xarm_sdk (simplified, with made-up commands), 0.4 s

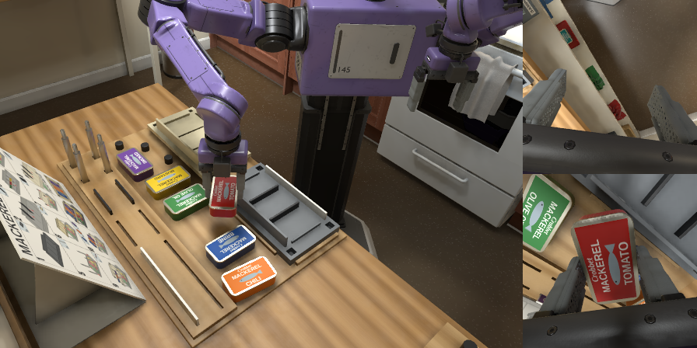R 471 -366 115, 0 0 -100, 6 100 0, 58. L 346 96 258, 0 0 -100, 0 100 0, 94. Base. Camera 1132 -341 757, -74 6 -67, 4 100 4
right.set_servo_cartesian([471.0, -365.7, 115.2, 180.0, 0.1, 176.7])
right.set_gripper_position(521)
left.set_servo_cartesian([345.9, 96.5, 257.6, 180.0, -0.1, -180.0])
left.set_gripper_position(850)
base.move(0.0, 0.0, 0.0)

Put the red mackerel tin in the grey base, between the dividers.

right.set_servo_cartesian([457.7, -326.0, 130.6, 180.0, 0.1, 221.5])
right.set_gripper_position(475)
left.set_servo_cartesian([345.7, 96.5, 257.8, 180.0, 0.0, -180.0])
base.move(-0.1, 0.0, 0.0)
